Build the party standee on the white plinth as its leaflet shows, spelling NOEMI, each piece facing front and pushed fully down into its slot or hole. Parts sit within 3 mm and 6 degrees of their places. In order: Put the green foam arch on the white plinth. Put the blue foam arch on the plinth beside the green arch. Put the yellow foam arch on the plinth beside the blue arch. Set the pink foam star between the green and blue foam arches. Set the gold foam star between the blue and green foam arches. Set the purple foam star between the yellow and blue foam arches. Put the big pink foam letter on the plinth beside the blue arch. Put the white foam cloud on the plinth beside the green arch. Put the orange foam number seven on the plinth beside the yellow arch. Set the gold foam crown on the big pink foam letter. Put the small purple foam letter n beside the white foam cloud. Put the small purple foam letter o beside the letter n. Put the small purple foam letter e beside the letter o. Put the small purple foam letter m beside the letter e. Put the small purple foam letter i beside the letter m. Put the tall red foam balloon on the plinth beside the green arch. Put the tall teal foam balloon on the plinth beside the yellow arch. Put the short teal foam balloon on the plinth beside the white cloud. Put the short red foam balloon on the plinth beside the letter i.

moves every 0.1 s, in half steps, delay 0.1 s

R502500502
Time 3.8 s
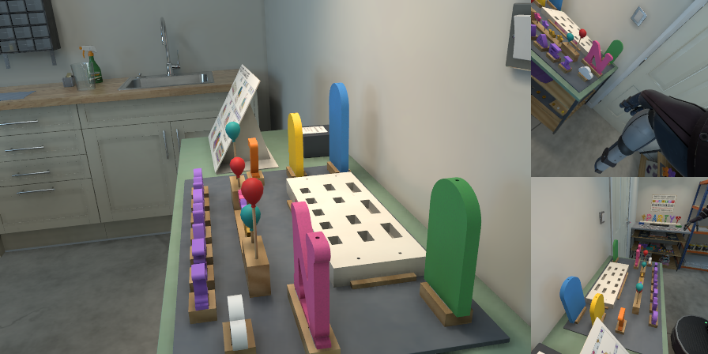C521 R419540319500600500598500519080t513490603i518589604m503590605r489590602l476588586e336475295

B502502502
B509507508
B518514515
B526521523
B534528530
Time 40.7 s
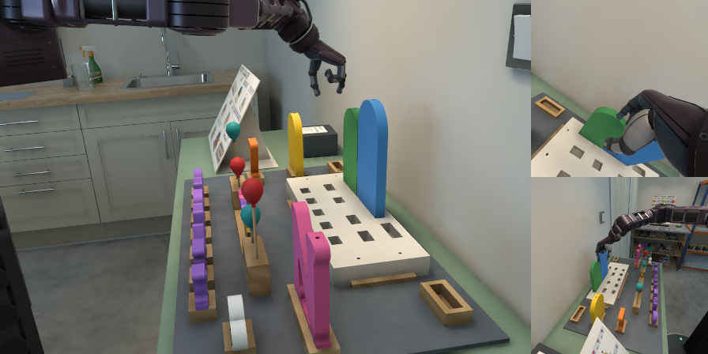C521 R534546497502599513599497513022t513515604i513563606m505536562r491534555l482532550e478499430

R459530609
R458528607496500500500
R457528609496498502500
R458526605
R460526599e493514593
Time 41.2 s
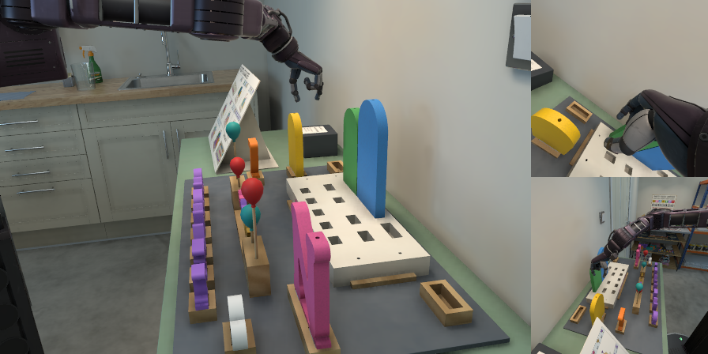C521 R524555525499600509599499514022t513515604i513563606m505536562r491534555l482532550e481503453

R468530578
R479532548
R488530523
R495520507
R498512500
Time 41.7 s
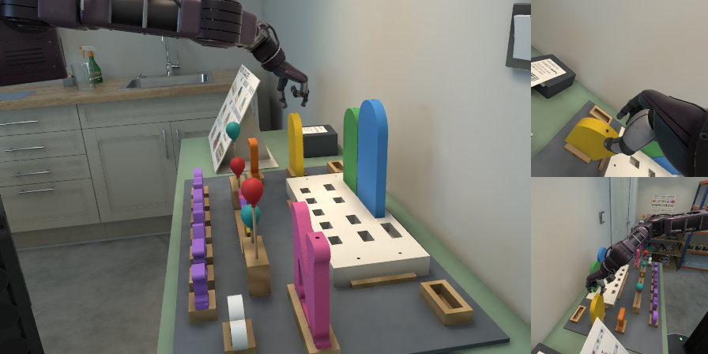C521 R518561541499600508599500514022t513515604i513563606m505536562r491534555l482532550e479507469

hold
hold
hold
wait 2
R498506502t500505500i500494500
R498514502
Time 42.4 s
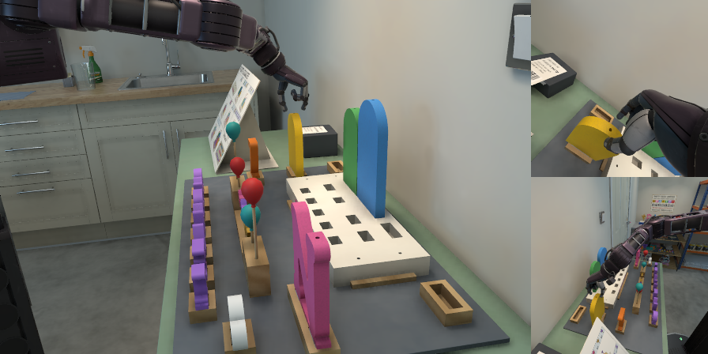C521 R518564542499600509599500514022t513515604i513563606m505536562r491534555l482532550e479508469

R496526504i500494500
R496532502t500504500i500494500
R496532502t500504500i500494500
R498524500t499504500i500494500
R498512500t499504500i500494500
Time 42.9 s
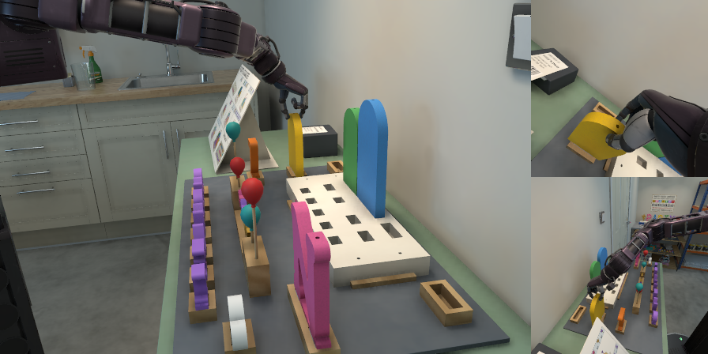C521 R518570542499600509599500514011t513522605i513554606m505536562r491534555l482532550e478511470

Rt500501499i500497499
Rt501506498i501493497m500500499r500500499l500500499
Rt501511497i502489496m500500497r500500497l501500498
Rt501513497i502489496
Rm500500497l501501498
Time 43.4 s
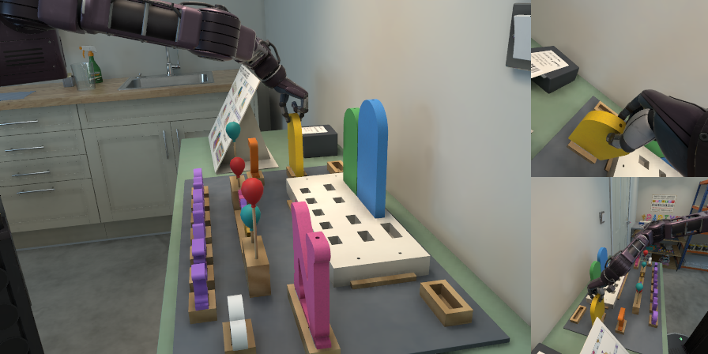C521 R518571542499600509599500514008t513523604i513551605m505537561r492534553l482533549e477512470

Rm500500497r500500498l501500498
Rr500500498
Rm500500497r500500498l500500498
hold
Rm500500497r500500498l500500498
R496492500
R496480500
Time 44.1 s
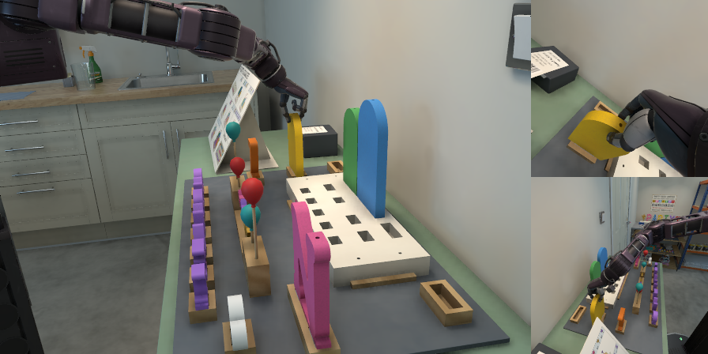C521 R518571542499600509599500514008t513524604i513551605m505537556r492534550l482533545e477512470

R498456500m500501498r500501498l500501499
R498432500e511462491
R497410492e514448480
R496396480e518422474
R500400458e515416452
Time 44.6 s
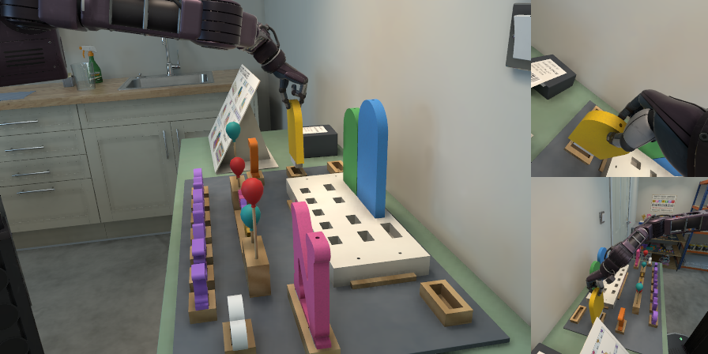C521 R518560542499600509599500514008t513524604i513551605m505538553r492535548l482534544e479506468

R505422433e514432434
R515452410e505468413
R525478393
R533490384
R532504382
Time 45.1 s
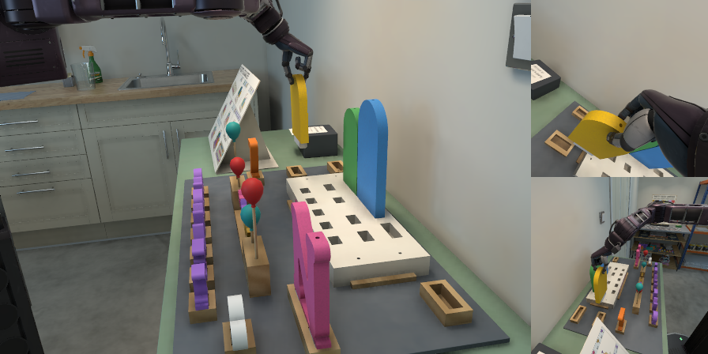C521 R521544525499600509599500514008t513524604i513551605m505538553r492535548l482534544e482493451

R534508382
R534508382
R534508380e473494412
R534508380
R534508380
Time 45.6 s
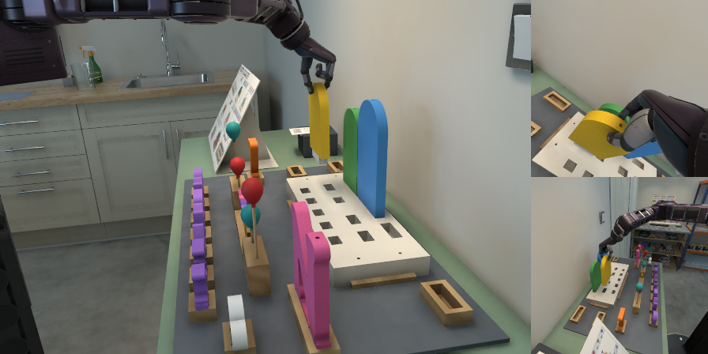C521 R530545496499600509599500514008t513524604i513551605m505538553r492535548l482534544e477494428

R536508380
R536508382498500500500t502512497r500501499l500501499
R536508382
R534508382
R534508382
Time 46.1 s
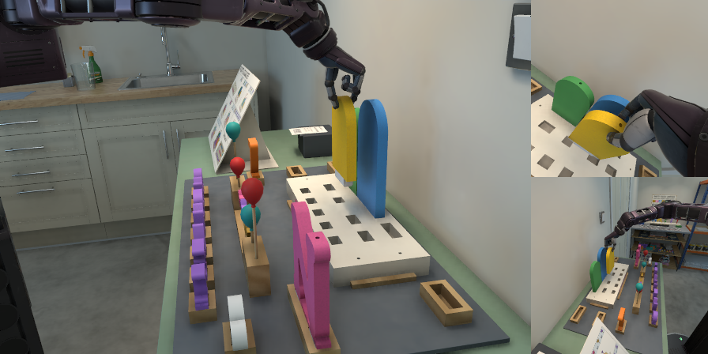C521 R538548470499600508599500514008t513524604i513551605m505538553r492535547l482534543e469494412

R537510388
R542512397
R547520427
R553526469
R546536501e535514553
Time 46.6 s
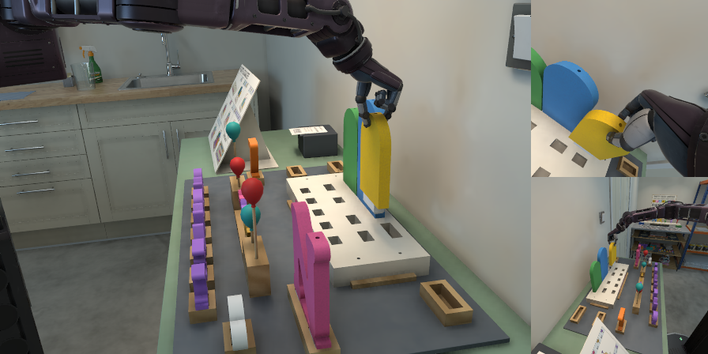C521 R549551441498600508599500514008t514524604i513551605m505538553r492536547l482535543e466496408

R533540513
R517536510
R505526506
R498514502
R496506502
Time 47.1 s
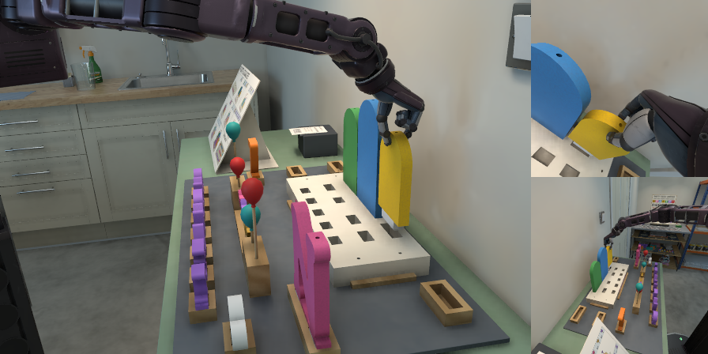C521 R557560442498600508599500514008t514524604i513551605m505538553r492536547l482535543e472499417

hold
hold
hold
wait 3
R494498503500498500500
R492500503500496500500
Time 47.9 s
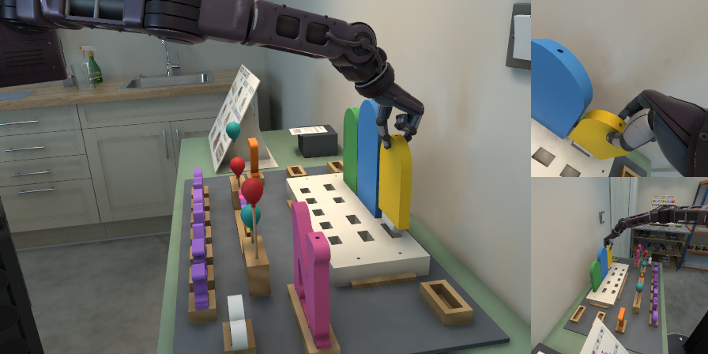C521 R557561442499600508599500514008t514524604i513551605m505538553r492536547l482535543e472500417

R492504503
R494508501
R496512500
R498512502
R498510502
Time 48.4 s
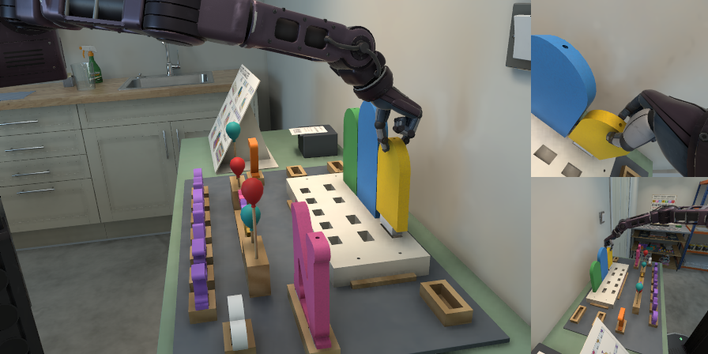C521 R556562442498600508599500516008t514524604i513551605m505538553r492536547l482535543e472501417

R496510502
R496510500
R496510502
R498510502
R496510502
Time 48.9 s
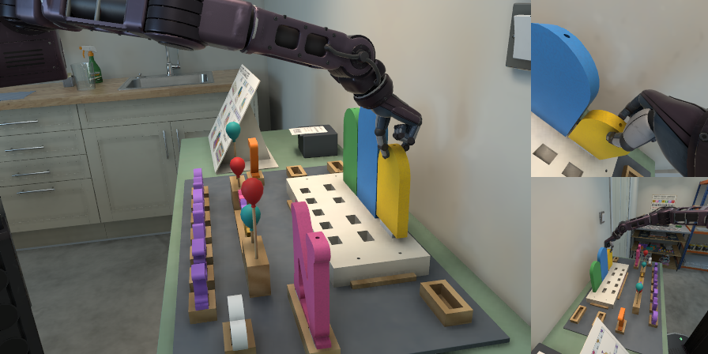C521 R557565442498600508599500516008t514524604i513551605m505538553r492536547l482535543e472502418

R496510500
R496510500
hold
R496502502
hold
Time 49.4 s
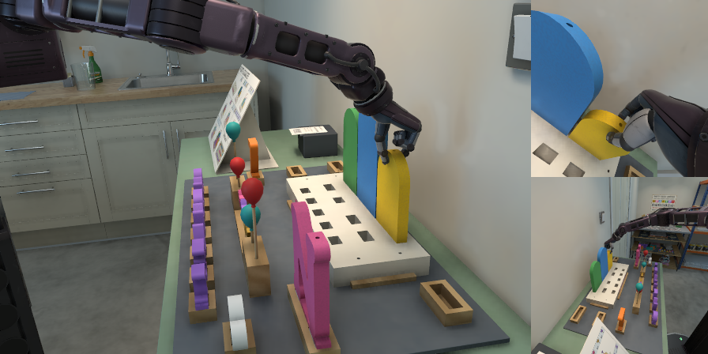C521 R557568442499600508599500516008t514524604i513551605m505538553r492536547l482535543e472503419

hold
R498498500t500508498i501493498
R498496500t500502499i500498499
Rt500499500i500501500
R496496502t500497500i500503500
R496496502t500495500i500506500
Rt500492500i500510500m500500502r500498502l501498502
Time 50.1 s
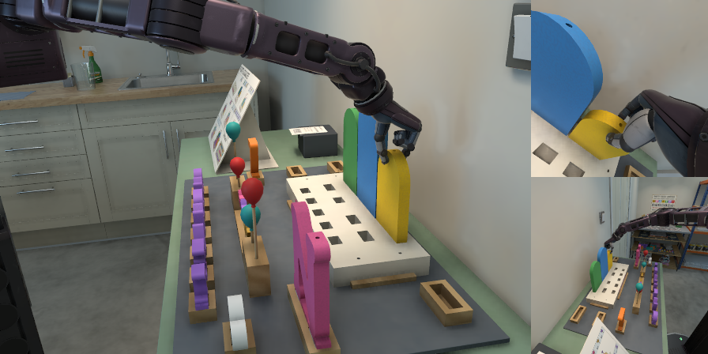C521 R557568442498600508599500516010t514522604i513553605m505538553r492536547l482535543e472503419

Rt499495500i499507500m500498506r500499505l500498504
Rt499498500m500499507r500499504l500499503
Ri500501500m500499506l500500505
Rm500501504r500501503
R496498504r500500503
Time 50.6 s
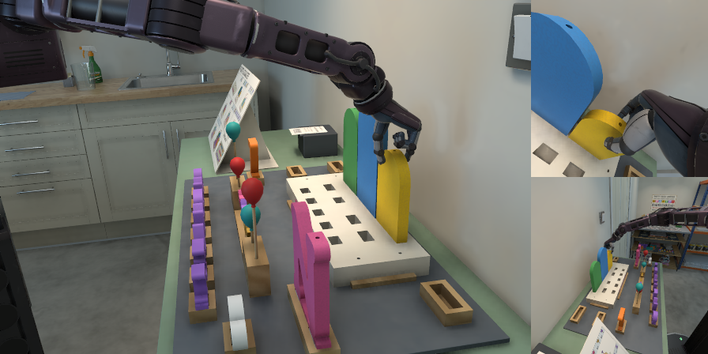C521 R557567442498600508599500516020t513516604i512562605m505536559r492534551l482533547e472503419

Rm500500502
Rm500500501r500500502l500500501
hold
Rr500500501
R498494500
R498482500e500484502
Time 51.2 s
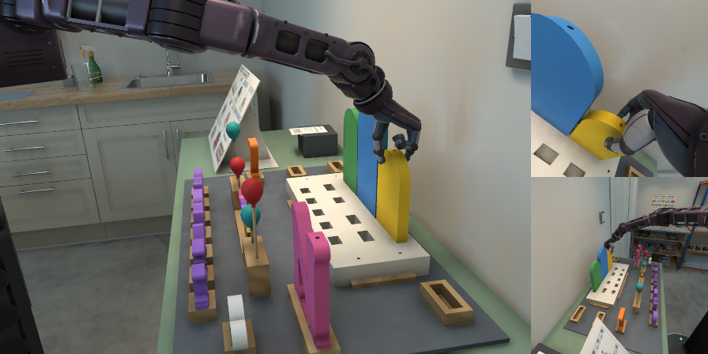C521 R557567442498600508599500516021t513516604i513562605m505537562r492534555l482533550e472503419

R496466500e500468502
R496450502e500452500
R494446503e500452498
R496446502e500454498
R496452500e500460500
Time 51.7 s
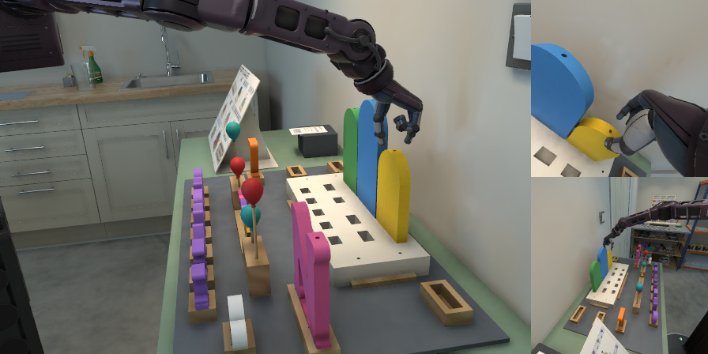C521 R557558442498600508599500516021t513516604i513562605m505537562r492534555l482533550e472495418

R498450500e500456500
R496460502e500460502
R496458502e500460502
R496454502e500456502
R496454500e500456502
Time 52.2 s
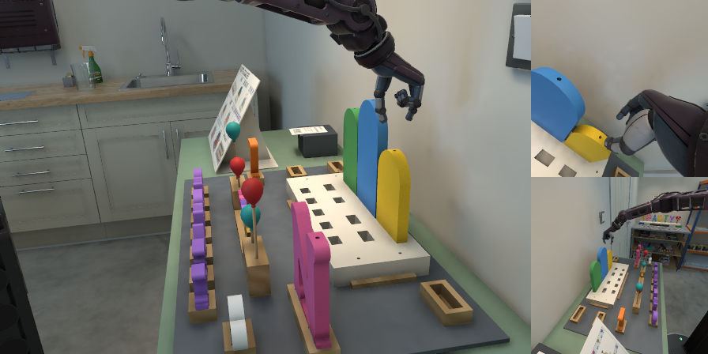C521 R557547442498600508599500516021t513516604i513562605m505537562r492534555l482533550e472485418

R496468502e501464506
hold
hold
hold
hold
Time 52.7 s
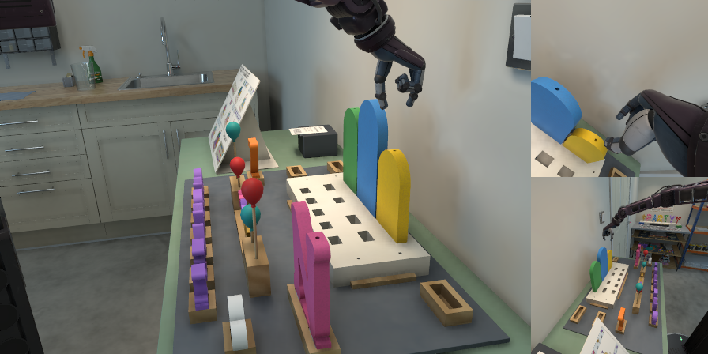C521 R557543442498600508599500516021t513516604i513562605m505537562r492534555l482533550e472478419

R496496500
Rt500502500i500498500
R488496505t500504500i500497500
R479494512t500501500i500499500
R460510522t500503500i500497500
R441532534t499500500i500499500
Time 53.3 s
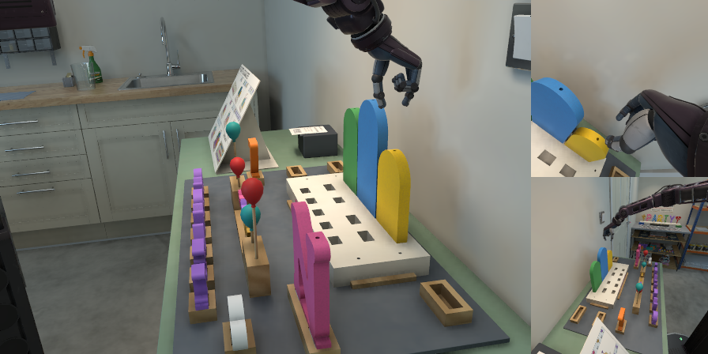C521 R555542444499600508599500516017t513519604i513560605m505537562r492534555l482533550e472477417

R424552544498500500500t500503499i500496499
R414562549496500498500t500499500i499500500
R411566553494500499500t500499500
R411564553494500499500
R409562553492502499500i500501500
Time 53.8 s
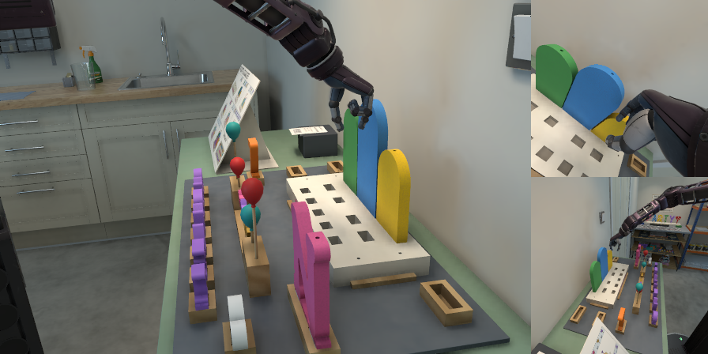C521 R537556454499600505599500516016t512519604i512559605m505537562r492534555l482533550e468478411

R407562554492502499500
R409560551492502499500e506528518
R407560554492500499500e506532521
R407556554492500499500
R405556552492502499500
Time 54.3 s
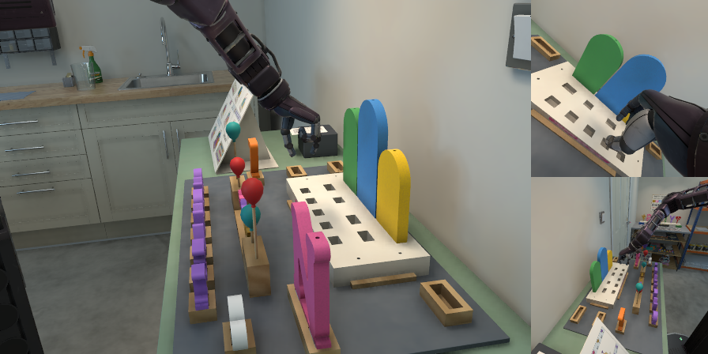C521 R515571466501600498599499515017t512519604i512560605m505537562r492534555l482533550e468485413

R404552550492502499500
R401548552492500501500
R402542548494500501500e500548540
R406540544e498546540
R427538533
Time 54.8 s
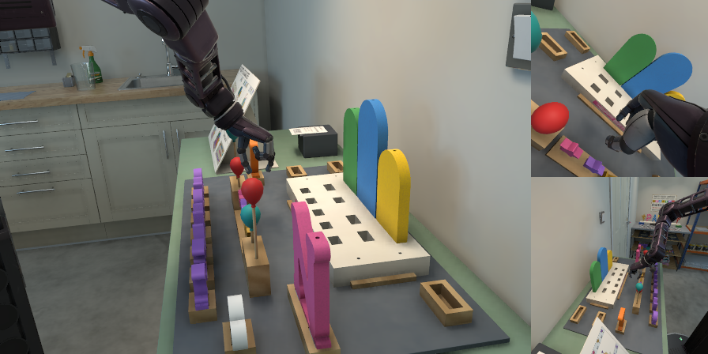C521 R492582477501600492599500514017t512519604i512560605m505537562r492534555l482533550e468497422

R454536521
R481530508
R492522503
R498512502
hold
